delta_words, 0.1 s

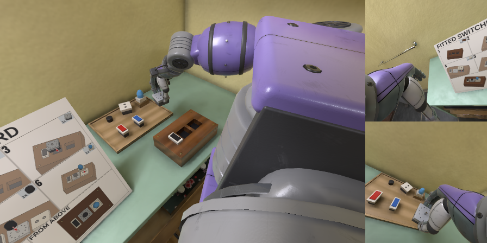R -77 373 527, -2 100 3, -56 -4 83, 40, tips 15 19 124, 23 74 125, 7 74 125, -10 42 58. L -366 237 -170, 0 100 0, 95 0 -30, 96, tips 15 12 123, 21 -106 124, 4 -106 125, -13 -107 122. Base. Head -73 44. Camera 502, 0 69 72, 100 0 0

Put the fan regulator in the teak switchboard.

R right 32 up 2 near 42 ccw 6 close 15t504537487i498480495m499481493r500501499 L right 0 B500500500 E501500
